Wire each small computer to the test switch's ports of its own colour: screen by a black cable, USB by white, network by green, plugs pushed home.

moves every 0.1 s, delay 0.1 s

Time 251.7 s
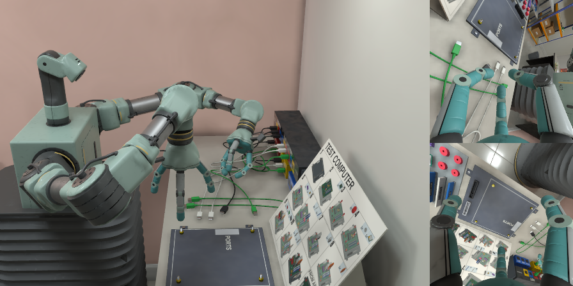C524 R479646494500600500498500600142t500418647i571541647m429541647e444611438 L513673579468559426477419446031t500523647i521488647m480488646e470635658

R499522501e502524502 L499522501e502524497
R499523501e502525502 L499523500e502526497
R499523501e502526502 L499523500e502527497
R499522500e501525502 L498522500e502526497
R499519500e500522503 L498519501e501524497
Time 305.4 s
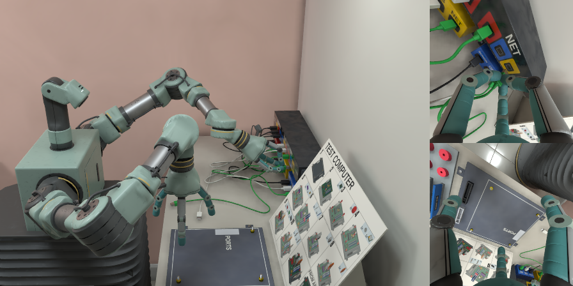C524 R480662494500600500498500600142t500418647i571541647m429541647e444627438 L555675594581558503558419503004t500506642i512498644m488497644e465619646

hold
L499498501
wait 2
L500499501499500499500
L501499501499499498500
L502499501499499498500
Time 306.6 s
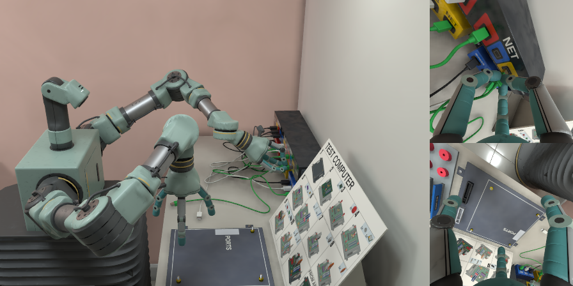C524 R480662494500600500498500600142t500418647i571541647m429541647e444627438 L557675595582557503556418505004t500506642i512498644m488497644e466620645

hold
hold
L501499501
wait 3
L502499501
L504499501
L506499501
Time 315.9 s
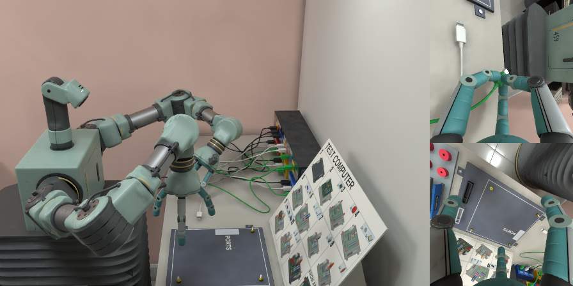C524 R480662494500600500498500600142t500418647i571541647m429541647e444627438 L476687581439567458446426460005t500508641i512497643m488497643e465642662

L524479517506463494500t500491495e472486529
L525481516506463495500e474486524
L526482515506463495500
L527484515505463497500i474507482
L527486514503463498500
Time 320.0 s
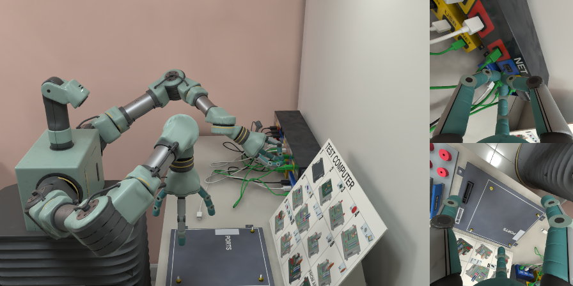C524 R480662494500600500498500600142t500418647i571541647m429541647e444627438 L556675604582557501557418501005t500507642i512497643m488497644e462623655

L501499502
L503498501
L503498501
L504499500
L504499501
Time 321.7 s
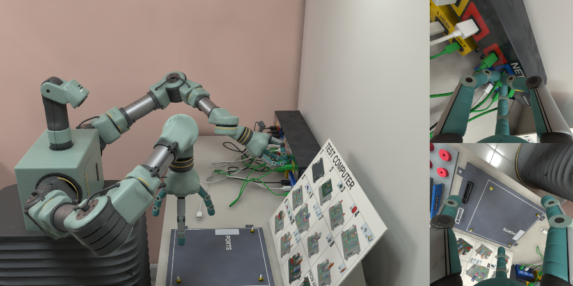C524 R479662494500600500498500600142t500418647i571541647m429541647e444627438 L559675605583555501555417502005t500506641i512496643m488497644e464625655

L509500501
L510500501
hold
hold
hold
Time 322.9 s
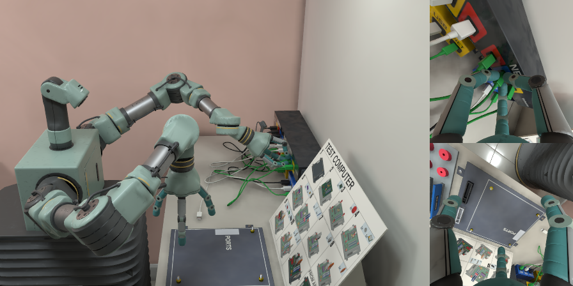C524 R480662494500600500498500600142t500418647i571541647m429541647e444627438 L560675604584555501555416502013t500514644i514494645m486495645e464625654

L490488500t500511503i509492503m492492502
L484483500t500511503i509493502m492493502
L474484497501505502500t500510502i508495501m493496501e486486510
L462489493502514506500t500502500i502499500m498500500e480486518
L452495488504524511500t500497499i498502499m502503499e476487524
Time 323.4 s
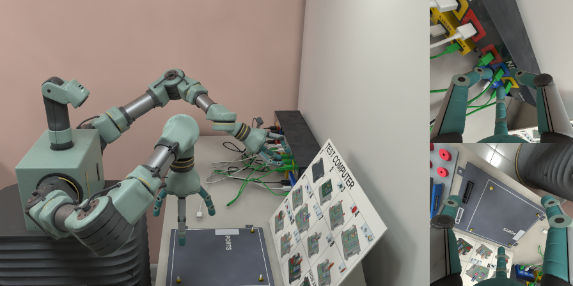C524 R480662494500600500498500600142t500418647i571541647m429541647e444627438 L557671604584555501555416501036t500526647i522486647m478485647e461622656

L445498485505530515500i496503499
L442501482506534516500
L442504480506535517500
L444508478504536514500t500498499i498502499m502502499
L446511478501536509500t500492497i492505496m509505496
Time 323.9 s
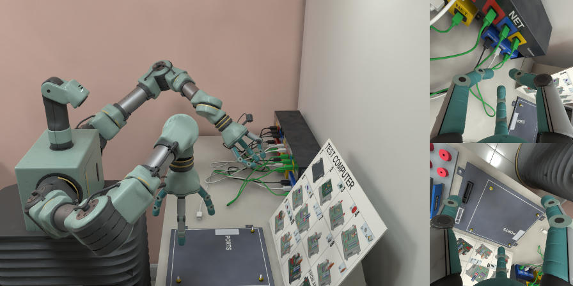C524 R479662494500600500498500600142t500418647i571541647m429541647e444627438 L532671597565571473564430469032t500524647i520488647m479488646e450617667

L448515477496537503500t500497499i497502499m503502499
L451519477493537499500t500494498i491505497m508505497
L453522476491538497500t500504502i504498502m496498502
L455524475490538496500t500503502i504498502m496498502
L457524475490537495500
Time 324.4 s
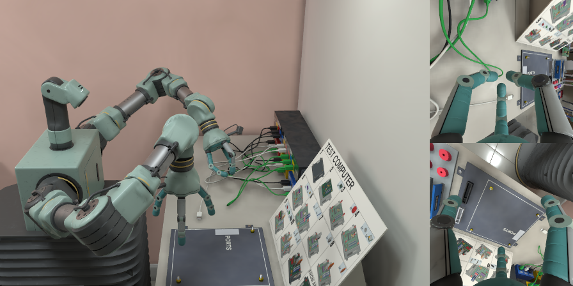C524 R480662494500600500498500600142t500418647i571541647m429541647e444627438 L510678586538573442542431441017t500518645i514492644m486492644e447628677

L459523476490535495500
L464520479491531496500
L469516482492526497500
L477512486494520497500
L484508490496514498500
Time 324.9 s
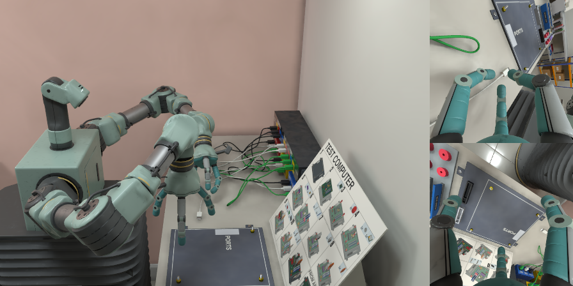C524 R480662494500600500498500600142t500418647i571541647m429541647e444627438 L492688576507562422507421439027t500522647i518489646m481489646e450647681

L490504494498508499500
L495501497
hold
hold
hold
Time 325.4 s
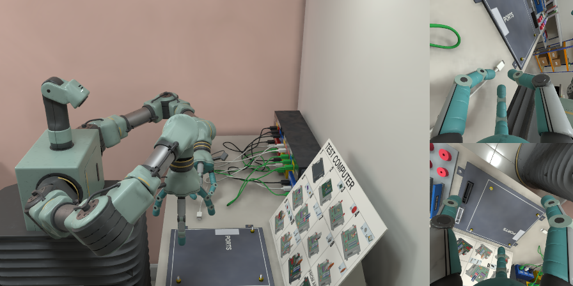C524 R480662494500600500498500600142t500418647i571541647m429541647e444627438 L488690573498559419498419441027t500522647i518489646m481489646e452652680

hold
L499503492e506496494
L498506482501500500500e514495485
L498510473502501500500
L498511470
L499512476
L499512484
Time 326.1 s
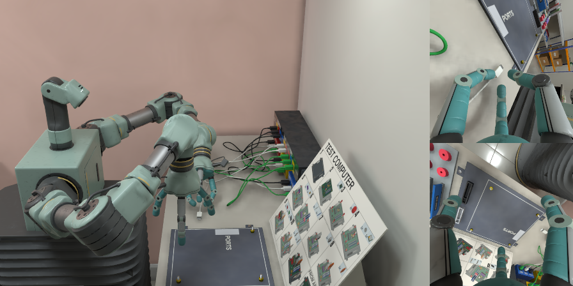C524 R480662494500600500498500600142t500418647i571541647m429541647e444627438 L488693565497560420498420440027t500522647i518489646m481489646e457650675

L499513493499499500500
L499512497498500499500
L498508500
hold
L498502500i501498501m500497501
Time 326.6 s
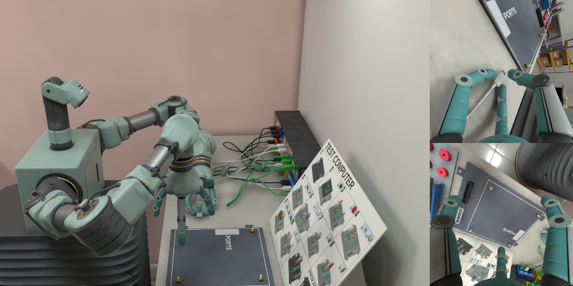C524 R479662494500600500498500600142t500418647i571541647m429541647e444627438 L488698561498559419497419441026t500522647i518491646m481491646e460653672

Lt500496500i497499501m503499501
Lt500496498i496500499m504499499
L499502500t500489495i487505494m513505494
Lt500482491i478510487m522510487
L499500500t500484492i479510487m521510487
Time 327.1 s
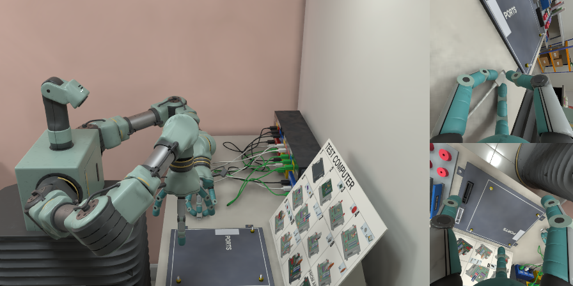C524 R480662494500600500498500600142t500418647i571541647m429541647e444627438 L488699561497559419497419441015t500516644i514494644m485494644e460653672

Lt500492496i481507489m519507490
Lt500502501i488502495m512501495
L499499500t500506504i494498499m506498499
Lt500503502i491500497m509499497
Lt500494497i482506490m518505490
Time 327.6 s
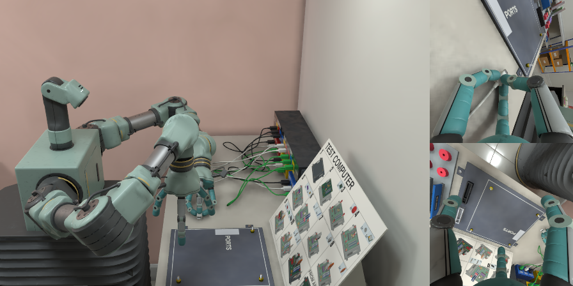C524 R480662494500600500498500600142t500418647i571541647m429541647e444627438 L488699561497559419497419441008t500508642i514497644m486497644e460653672

Lt500486491i475510483m525510483
hold
Lt500491494i475509483
Lt500492495
hold
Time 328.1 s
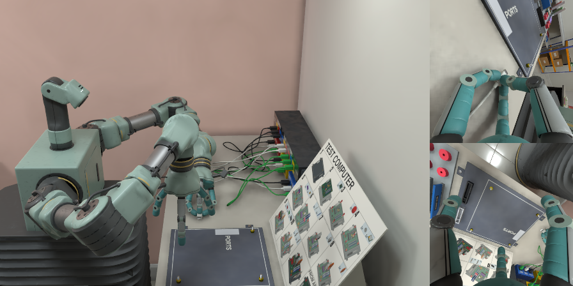C524 R480662494500600500498500600142t500418647i571541647m429541647e444627438 L488699561497559419497419441005t500505640i513498643m487498643e460654672

Li475508483m525508484
L498498500
L498496499
L498493499
L499489500
L499485500
L499482500501499501500i474508483m525507483
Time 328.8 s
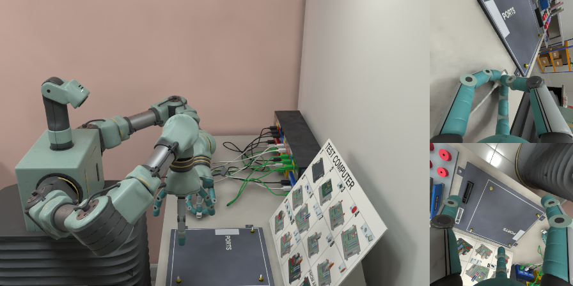C524 R480662494500600500498500600142t500418647i571541647m429541647e444627438 L487698561497559419497419441005t500505640i513498643m487498643e460653672

L499479500503499500500
L498483500
L498489500502500500500i474507483
hold
Lm526507483
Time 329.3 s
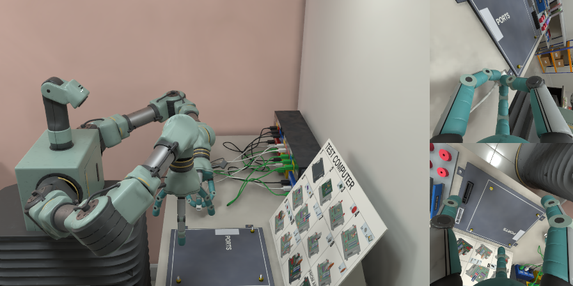C524 R479662494500600500498500600142t500418647i571541647m429541647e444627438 L487691561498561421498421439005t500505640i513498643m487498643e460647671

hold
L499499501
L498496507501498500500
L497492516502495500500t500493496
L495484530504489501500
L493478543506484501500
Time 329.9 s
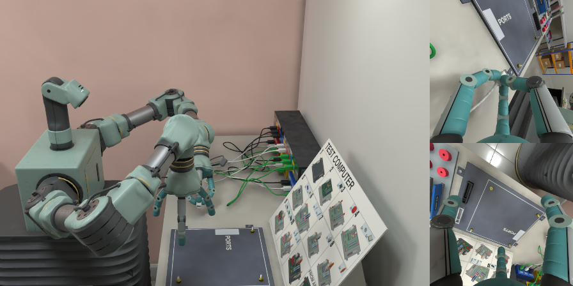C524 R480662494500600500498500600142t500418647i571541647m429541647e444627438 L487690563499562422500422438005t500505640i513498643m487498643e459646673

L492472553508481502500m526506483
L492471558509479502500e450471532
L496471560510478502500
L501473560510477502500
L508476560508475502500i473506483
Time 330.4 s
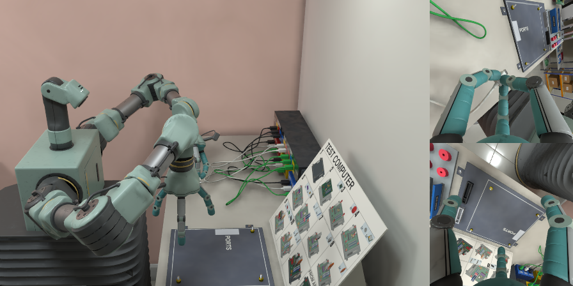C524 R479662494500600500498500600142t500418647i571541647m429541647e444627438 L485679587521571433522430432005t500505640i513498643m487498643e440635686

L514480560505473502500
L521484559503471502500
L526487557502470501500e476499510
L531490555502469501500m527506483
L534491553502469501500
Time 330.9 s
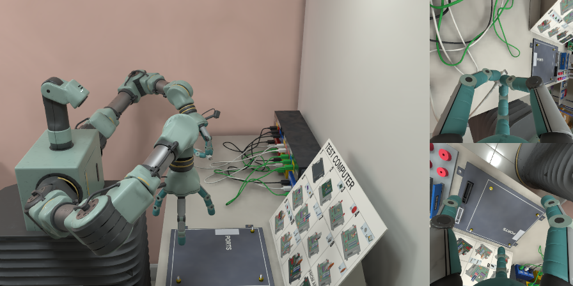C524 R480662494500600500498500600142t500418647i571541647m429541647e444627438 L494672614543576451551435444005t500505640i513498643m487498643e423633694

L538492551502469501500i473507482
L542494548501469501500
L547497543501470498500
L551499537500473495500e518492490
L555502530499476491500e523494488
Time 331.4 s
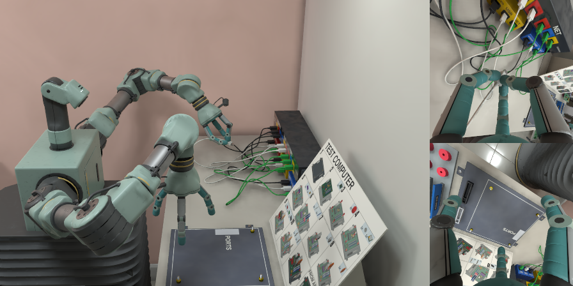C524 R480662494500600500498500600142t500418647i571541647m429541647e444627438 L513669636559577476571436472005t500505640i513498643m487498643e423631694

L558504523499478489500m527506482
L558506517499479488500
L557506513499481488500t500494496
L550506509499484489500
L542506506499487491500
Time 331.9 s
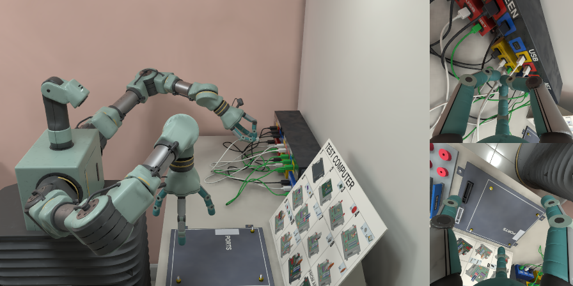C524 R480662494500600500498500600142t500418647i571541647m429541647e444627438 L539672646575566496566425496005t500505640i513498643m487498643e434630688

L533506503500492493500i472506482
L528506502500496494500
L521506501t500494497e516506490
L516505500500500497500m528506482e512504492
L509502500
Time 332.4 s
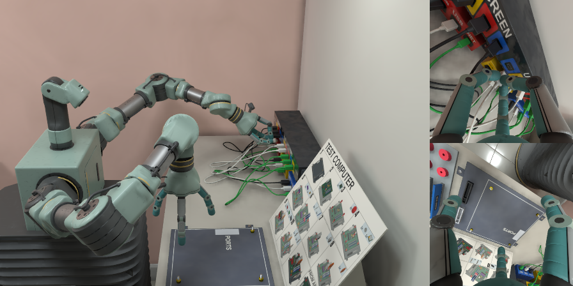C524 R480662494500600500498500600142t500418647i571541647m429541647e444627438 L553675648580560504560420503005t500505641i513497643m487498643e444633682

Li472507481
L500499500500500499500
hold
hold
L500498499
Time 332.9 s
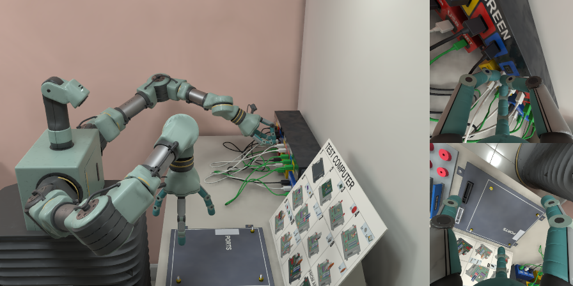C524 R480662494500600500498500600142t500418647i571541647m429541647e444627438 L555675648581558504558419503005t500505641i513497643m487497643e446633681

L501498498499500500500
L502498498
L503498499t500495497m528506481
L503498500
L503499500
L503499500
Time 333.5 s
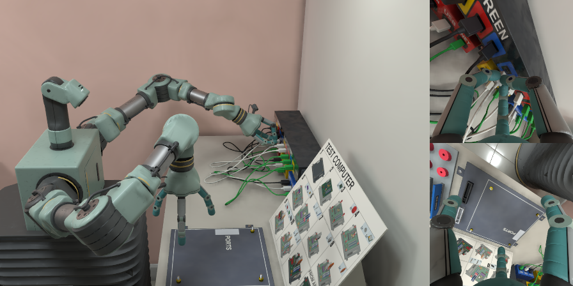C524 R480662494500600500498500600142t500418647i571541647m429541647e444627438 L556675648581558503558419503005t500505641i513498643m487497643e447634680

L503499500
L503498500
Li471506481
L501499500
hold
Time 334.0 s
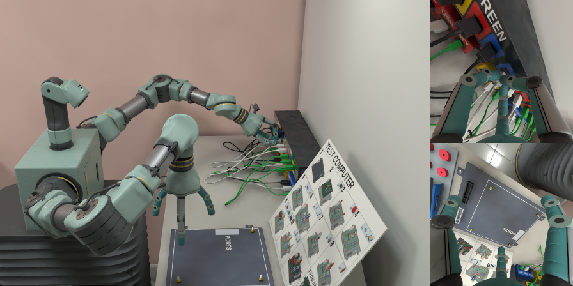C524 R479662494500600500498500600142t500418647i571541647m429541647e444627438 L557675648581559503558419504005t500505641i513497643m487497643e448634680

hold
L503499500
L505499500
L506499500t500496498
L507499500i472506482m528506482
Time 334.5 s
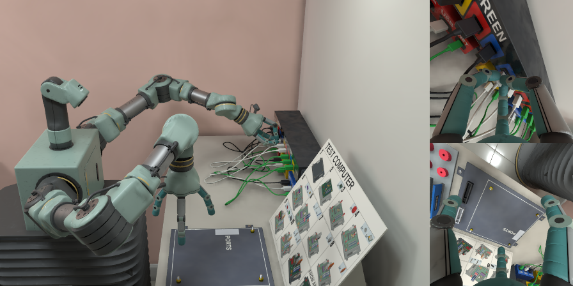C524 R479662494500600500498500600142t500418647i571541647m429541647e444627438 L557675648581559503559419504005t500505640i513497643m487497643e448634679

L509499500
L510500500m528506482
L510500500
L510500500
Lt500493495i475511484m524511484
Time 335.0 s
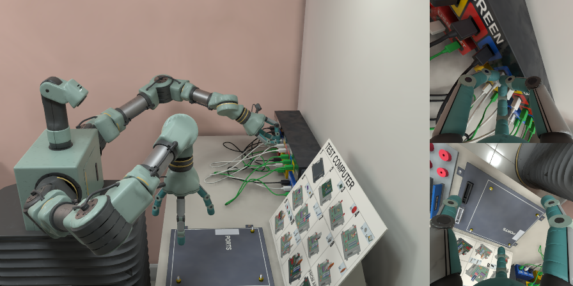C524 R479662494500600500498500600142t500418647i571541647m429541647e445627438 L559675648581559503559419504004t500504640i513496644m488495643e449634678

Li475511483
L509500500500500499500
hold
hold
L502500500t500496497i481508489m518509489
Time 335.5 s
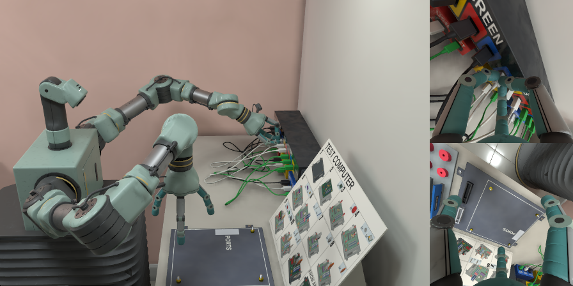C524 R479662494500600500498500600142t500418647i571541647m429541647e445627438 L559675648581559502559419503004t500503639i513496643m488495643e450634678

L496500500t500499499i493503497m507503497
L495500500t500501500i501500500m500499500
L496499499t500501500i501499500m499498500
L495495499t500502500i502498500m498497500
L493490499t500499499i499499500m500499500
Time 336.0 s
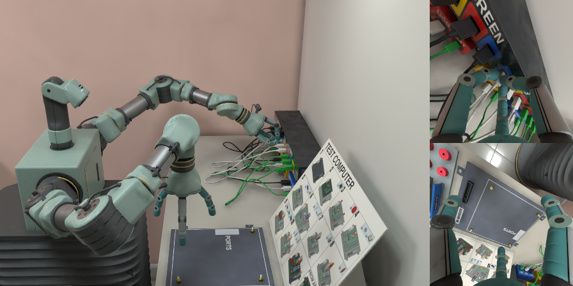C524 R480662494500600500498500600142t500418647i571541647m429541647e445627438 L559675648581558502558419503007t500505640i515496644m486495644e449634679

L487485499t500506501i503497500m496496501
L481480499t500512504i504494501m494495502
L473474499t500514505i504494502e482486508
L467468499t500511505m497497502e478483509
L463463499t500507503e474482510
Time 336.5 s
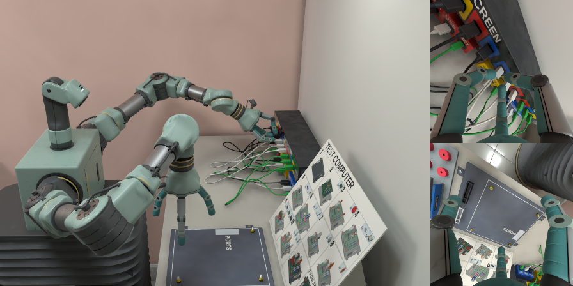C524 R480662494500600500498500600142t500418647i571541647m429541647e444627438 L553669648581558503558419503023t500516643i519490645m481490645e444631682

L462463499e474484510
L467466499t500502501
L473472499
L481480499m500499500
L487487500
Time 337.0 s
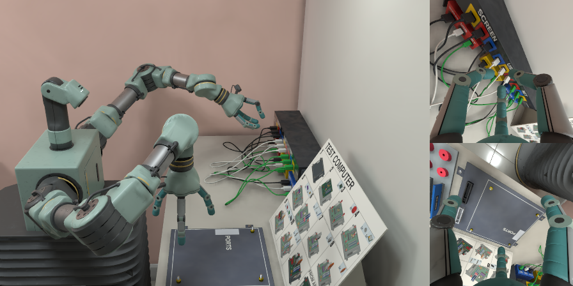C524 R479662494500600500498500600142t500418647i571541647m429541647e444627438 L539656647581558503558419503030t500523646i520489646m480489646e433625686

hold
Li501499501
L499498499
hold
hold
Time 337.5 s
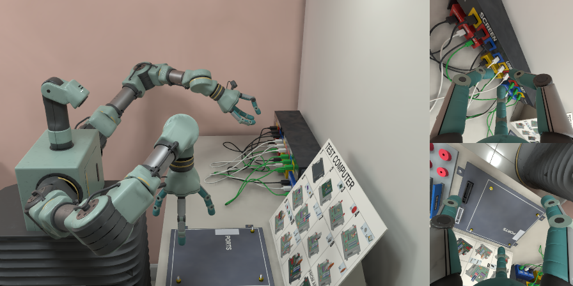C524 R480662494500600500498500600142t500418647i571541647m429541647e444627438 L535652647581558503558419503031t500523647i521488647m480488646e430624687

hold
hold
hold
L499499499
hold
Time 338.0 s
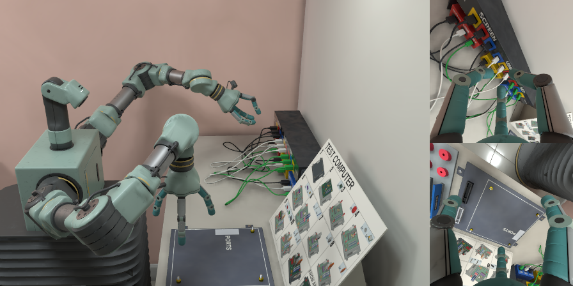C524 R480662494500600500498500600142t500418647i571541647m429541647e444627438 L535652647581558503558419503031t500523647i521488647m480488646e431624687

hold
hold
hold
hold
hold
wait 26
done
